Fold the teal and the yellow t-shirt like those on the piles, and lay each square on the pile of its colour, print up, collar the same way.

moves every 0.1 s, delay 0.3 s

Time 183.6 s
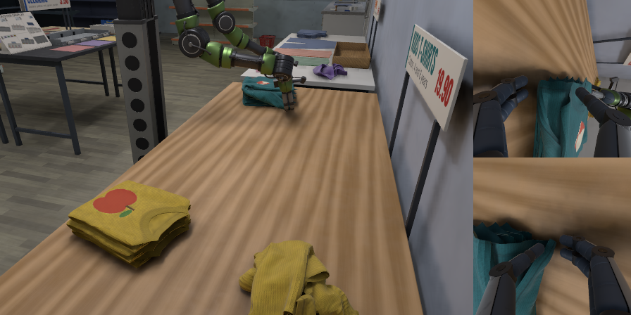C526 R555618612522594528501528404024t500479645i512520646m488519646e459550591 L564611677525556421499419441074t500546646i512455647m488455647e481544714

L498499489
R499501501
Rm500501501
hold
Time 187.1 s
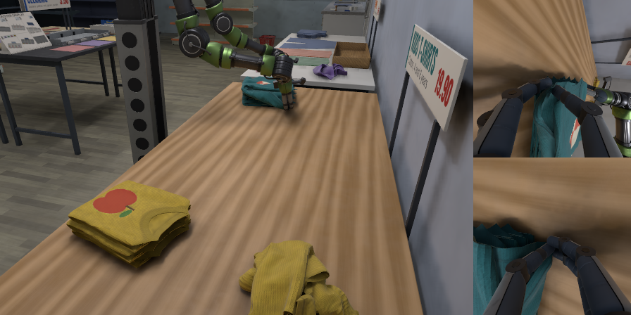C526 R555619614522594528500528404000t500496647i512501647m488506648e459550591 L564607680525557421499419441017t500507647i512492648m488453647e478545714

Lt500469478i500527484m500527496
Lt500467476i500531482m500527495
Li500533481
Lt500472480i500534481
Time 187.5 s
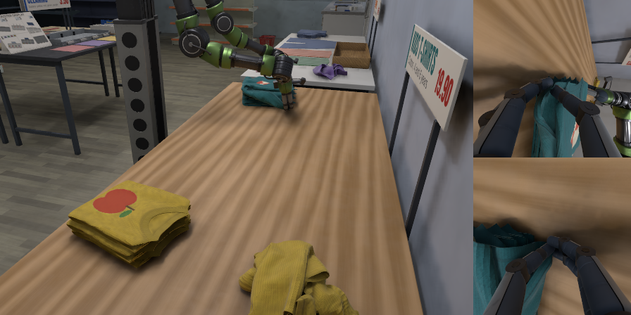C526 R555619614522594528500528404000t500496647i512501647m488506648e459550591 L564607680525557421499419441007t500502645i512493648m488463646e479545714

Lt500473480m500506498
hold
hold
R500498500501499500500
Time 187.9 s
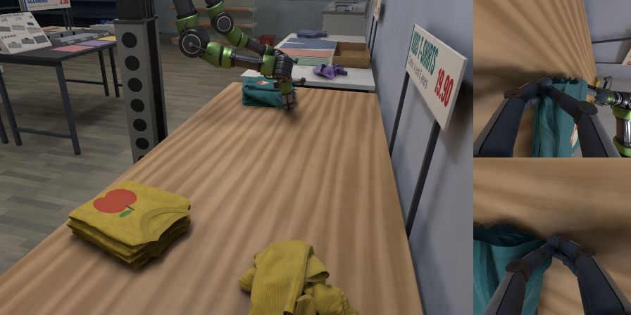C526 R555619614522594528500528404000t500496647i512501647m488506648e459550591 L564607680525557421499419441000t500498643i512491649m488482643e479545714

R502495500
R504492499502498500500m500483492
R506489498503498500500t500519489i500487493m500483491
R508487497504498500500t500520488m500482491
R508486497504498500500t500521488i500486493
R508487498504498501500t500521488m500481491
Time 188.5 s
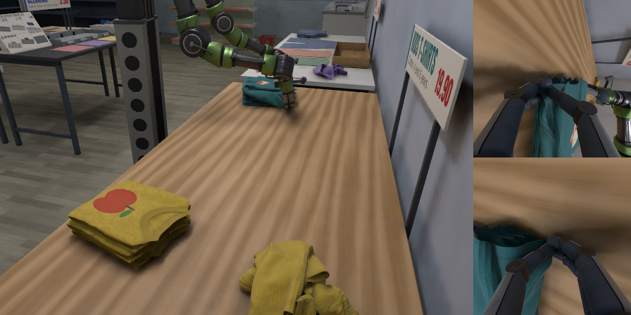C526 R556617614522593530502530405000t500496647i512501647m488506648e461550591 L564607680525557421499419441000t500498643i512491649m488482643e479545714

R508487498504498501500t500521487i500486492m500481490
R508487498504497501500t500522487i500485492m500480490
R508487498504497500500t500523486
R507488498503498500500i500485491m500479489
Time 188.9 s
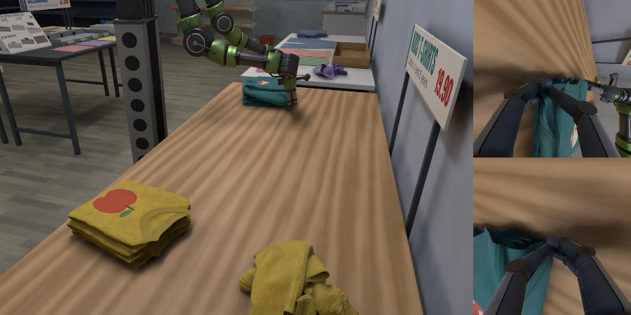C526 R559613613520592534504534406000t500497646i512501646m488506648e465548590 L564607680525557421499419441000t500498643i512491649m488482643e479545714

R505491498503499500500t500524485i500484491
R503494499m500478489
Rt500525484i500483490m500478488
Rm500477488
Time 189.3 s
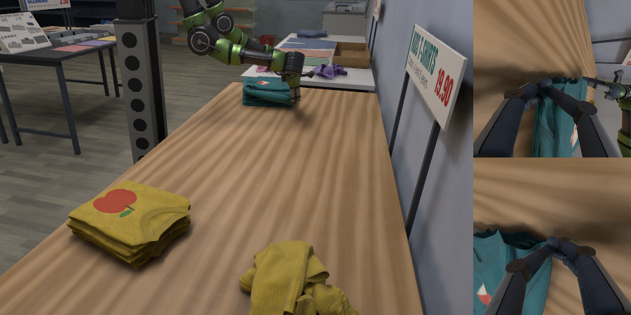C526 R561609612519590538506538408000t500497646i512500646m488506648e468547589 L564607680525557421499419441000t500498643i512491649m488482643e479545714

Rt500526484
Rt500526483i500482489m500476487
hold
Rt500527482i500481489m500475487
Rm500475486
Rt500528481
R501497501500499499500i500480488m500474485 L501498500501501499500
R504495503500498499500t500529480 L502497499503501499500
R507491506501497499500m500473485 L505495498506502499500
R510490508502497499500t500530479i500479487 L507494496508502500500
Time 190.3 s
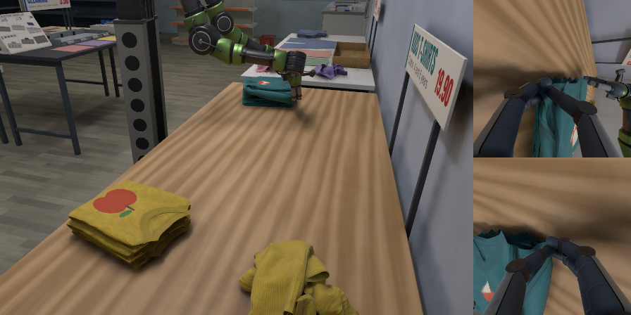C526 R562609612519590539506539408000t500498646i512500646m488506648e469547589 L564607680525557421499419441000t500498643i512491649m488482643e479545714

R510490511502497498500m500472484 L508493495510503500500
R510491513502497498500t500531478 L508493494510504500500
R509493516502497498500t500531477i500478486m500471483 L507494493510504499500
R508494518502497499500 L506495492510504499500
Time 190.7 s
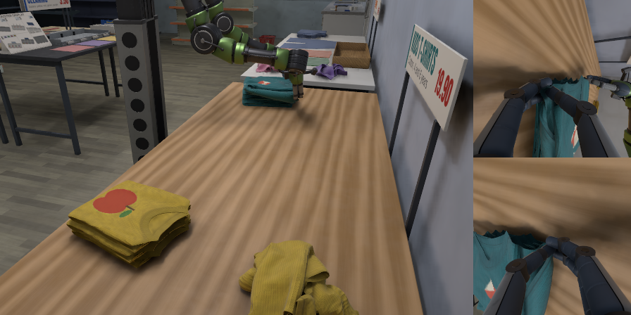C526 R565606614519589541509540409000t500498645i512499645m488506648e473546589 L566606680524561425497423436000t500498643i512491649m488482643e479545713

R508496518502497499500t500532476i500477485 L504496491510504500500
R507497519 L504496491509504500500
R505498519502498499500t500531477 L503496490508504500500
R505498519i500480487 L503497490508504500500
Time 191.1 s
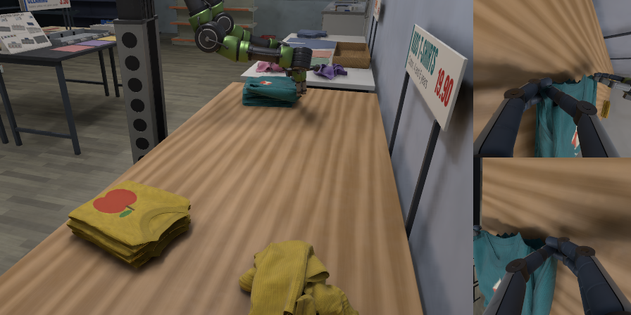C526 R568604620519588544513542410000t500498645i512498645m488506648e476544590 L568605678521570431493431428000t500497643i512491649m488482643e479545712

R504498520501499499500 L502497489507503500500
R503498520 L502498488507503500500
R502499520500500499500 L501498488506502500500
R501499520 L501498487505502500500
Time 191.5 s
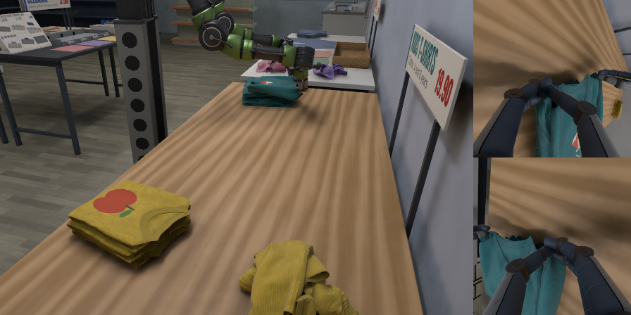C526 R570604626519587545515543411000t500499645i512496644m488506648e478543591 L569604675518576437490438422000t500497643i512491649m488482643e480545710

R501499520 L501498488505502500500
R501499521 L500499487504502500500
R500499521 L500499487504502501500
R500499520 L499499487
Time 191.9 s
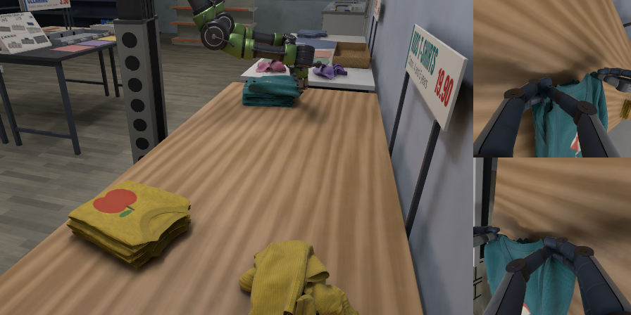C526 R571604632519587545516543411000t500499645i512496644m488506648e479543593 L570604671516580442488443418000t500497643i512491649m488482643e481545708

R499499517 L499499488502501500500
R499499513 L499500491502501500500
hold
L499499497
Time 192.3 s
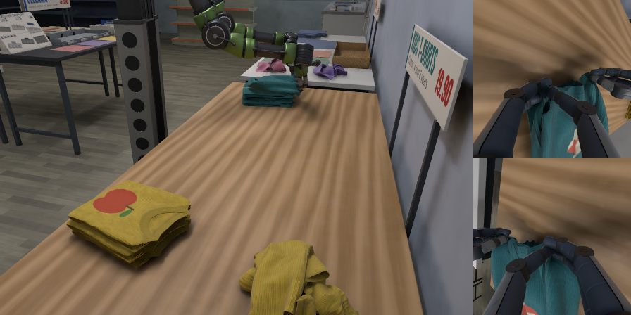C526 R571604639519587545516543411000t500499645i512496644m488506648e479543596 L571604667514583445487447416000t500497643i512491649m488482643e481544706

hold
hold
hold
hold
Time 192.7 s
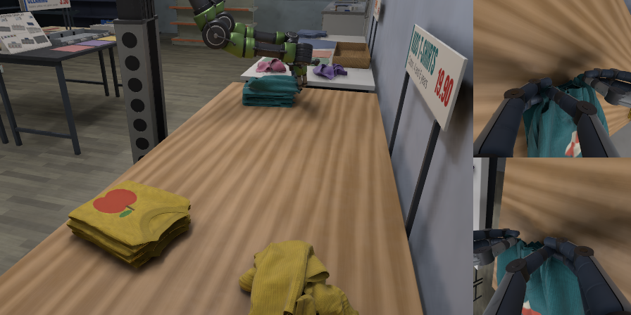C526 R571603642519587545516543411000t500499645i512496644m488506648e479543596 L571604665514583446486448416000t500497643i512491649m488482643e482544706

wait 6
Rt500530478i500481487m500472483 Lt500475481i500534481
Rt500517488i500493494m500483490 Lt500488490i500522488m500502500
Rt500492498i500514501m500505497 Lt500512500i500499496m500496503
Rt500479501i500521502m500518500 Lt500522502i500485498m500493504
Rt500474502i500525503m500521500 Lt500530504i500481499m500493503
Rt500478502i500520502m500517501 Lt500523503i500483500m500494502
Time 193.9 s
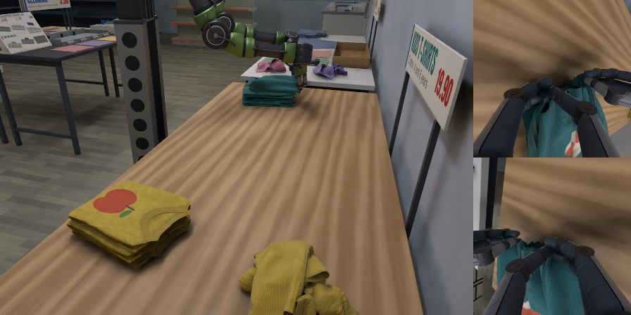C526 R571603642519587546516543411000t500498643i512500644m488506646e479543596 L571604665514583446486448416000t500499642i512492648m488481644e481544706

Rt500491501m500507500 Lt500511501i500493500m500498501
Rt500498500 Lt500502500
Rt500501500m500499500 Li500501500m500501500
hold
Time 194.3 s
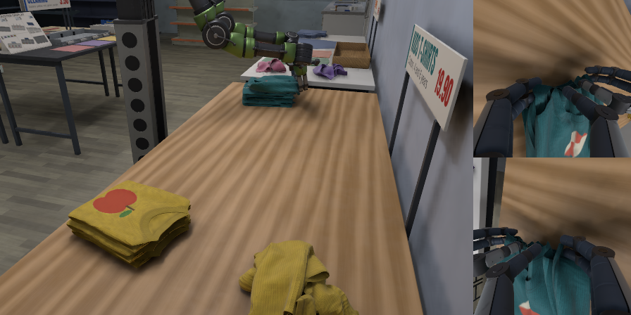C526 R571604642519587546516543411036t500472645i512524646m488526647e479543596 L571604665514583446486448416037t500528645i512474646m488474647e481544706

Lt500499500
hold
R500499500 L500499500
R502499500 L503499499
R505496500 L508498499
R507490499 L511495499
R507484498499500500500 L512491500501500499500
R504480494498500499500 L509485502504501498500
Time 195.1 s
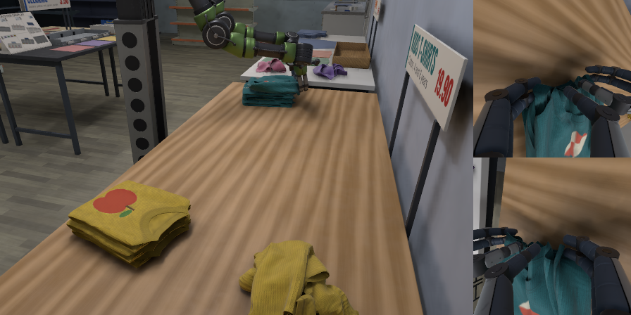C526 R572603642519587546516543411035t500473646i512525646m488525646e480543596 L571604665514583446486448416035t500527645i512474646m488475647e483544706

R499478491496501499500 L504479504506502496500
R495477489495501498500 L500475505508503495500
R493477488495501498500 L498474506508503494500
R492478487495501497500 L496475506508503494500
